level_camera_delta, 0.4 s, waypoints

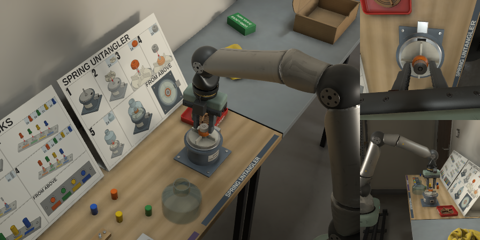R 67 1004 1066, 0 100 0, 90 0 -44, 34. Camera 1125, 0 68 74, 100 0 0

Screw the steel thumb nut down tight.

R500500499500513500469
